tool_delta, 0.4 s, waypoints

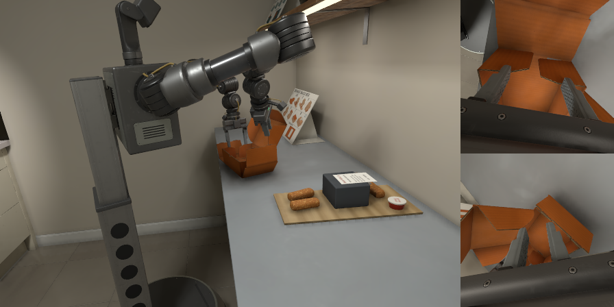R 128 281 1109, 22 87 44, -31 49 -81, 28. L 4 404 1371, 7 98 -18, 95 -1 32, 77. Base. Camera 490, -2 31 95, 100 8 0

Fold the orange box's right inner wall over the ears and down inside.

R508555541494500441500 L504498511501501500501 B500500500
